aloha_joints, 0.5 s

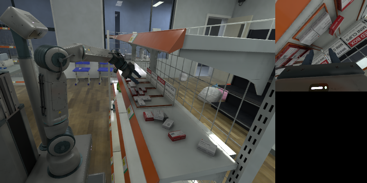R joints -22 -1 23 101 -43 49 -78, 495 282 1017, 75 3 -66, 38 80 46, 52. Torso joints 257. Base. Camera 291 -560 1280, 22 90 -38, 98 -21 5
[-0.387, -0.013, 0.409, 1.758, -0.749, 0.860, -1.370, 0.47, 0.257, 0.000, 0.000, 0.000]

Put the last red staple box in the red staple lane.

[-0.231, -0.196, 0.144, 1.884, -0.316, 0.737, -1.261, 0.47, 0.257, 0.000, 0.000, 0.000]
